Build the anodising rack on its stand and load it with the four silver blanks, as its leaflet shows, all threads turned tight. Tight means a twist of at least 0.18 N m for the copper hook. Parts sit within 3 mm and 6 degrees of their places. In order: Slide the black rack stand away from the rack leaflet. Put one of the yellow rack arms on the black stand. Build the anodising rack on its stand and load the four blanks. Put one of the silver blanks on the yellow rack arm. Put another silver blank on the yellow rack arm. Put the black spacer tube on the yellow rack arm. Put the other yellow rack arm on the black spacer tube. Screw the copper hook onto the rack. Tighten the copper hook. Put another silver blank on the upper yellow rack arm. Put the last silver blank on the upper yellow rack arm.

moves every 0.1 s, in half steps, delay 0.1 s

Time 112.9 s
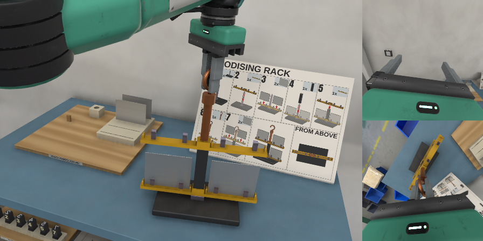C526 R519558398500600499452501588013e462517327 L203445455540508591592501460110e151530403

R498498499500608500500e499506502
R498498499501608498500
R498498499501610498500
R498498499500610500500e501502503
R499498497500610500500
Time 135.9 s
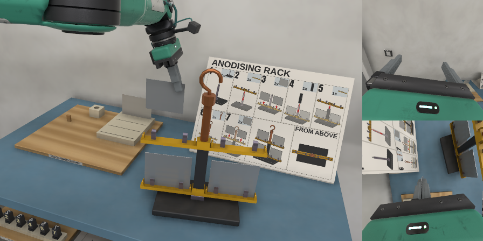C526 R507579448535593493479500402001e468512364 L203446455540508591592501460110e151530403

R569458423498494499500
R569460423498494499500
R571464422500496500500
R571468422500496500500
R572472420500494500500
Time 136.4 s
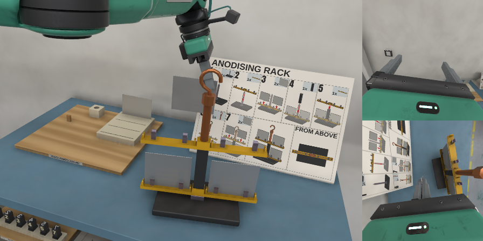C526 R526569428535594494484499401001e468510349 L203446455540508591592501460110e151530403

R572476420500494500500
R572480420500496500500e495504471 Le501500498
R569484423501496498500
R565488428501496498500
R550494442
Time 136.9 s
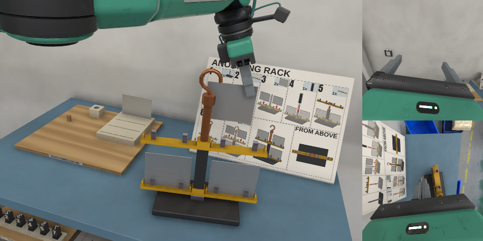C526 R543564410535594495489499401001e466510340 L203445455540508591592501460110e151530403

R533494462
R515496480
R506496489
hold
hold
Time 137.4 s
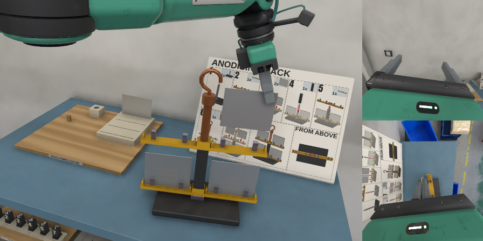C526 R552563401535593495490499401001e466509339 L203446455540508591592501460110e151530403

hold
hold
R498498499500498500500
R496498499
hold
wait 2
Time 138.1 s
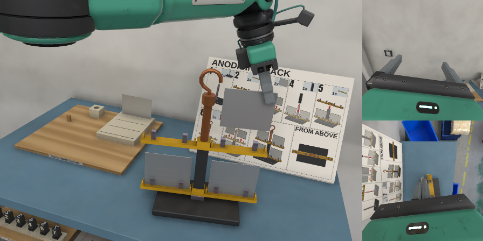C526 R552563401535593496490499400001e466509338 L203446455540508591592501460110e151530403

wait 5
R489500482
R481506467501500498500
R482512465
R488518477501500498500
R493524489
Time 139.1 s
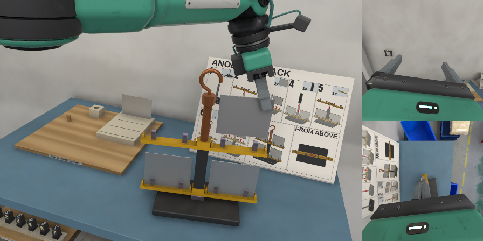C526 R549566396536593496490499400001e464509332 L203445454540508591592501460110e151530403

R497528497
R498528499
R499524497
R499514497
Re501508498
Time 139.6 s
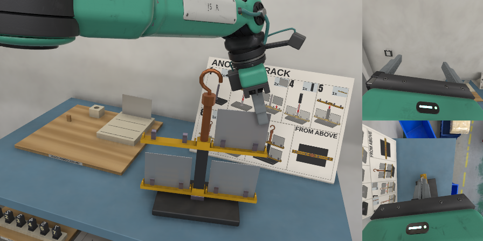C526 R549573395537593496490499400001e464509332 L203446455540508591592501460110e151530403

hold
hold
R499502497500500500532
hold
hold
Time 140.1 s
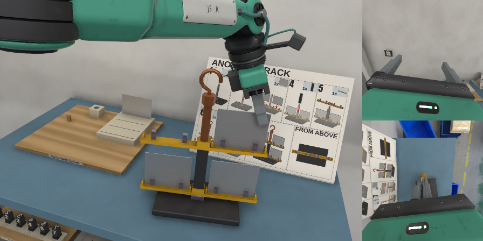C526 R549573395536593496490499400015e464510332 L203446455540508591592501460110e151530403

hold
R498492499
R494472498
R489454501501500498507
R486448506
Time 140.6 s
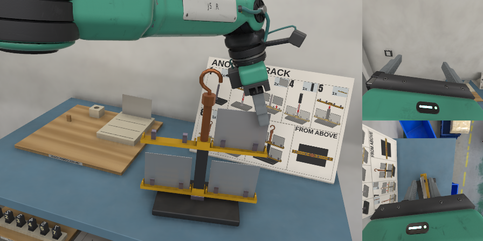C526 R548570395536593496490500400033e464510331 L203445455540508591592501460110e151530403

R481452515
R468452536500502500500
R455452557
R442462576500504500500
R433478584
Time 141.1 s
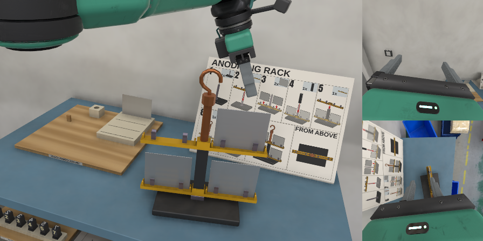C526 R540558405537593496489500401040e464509332 L203445455540508591592501460110e151530403

R430494587500504500500
R430508587500506500500
R433520586502506501500
R433530586502504501500
R434536582500504500500
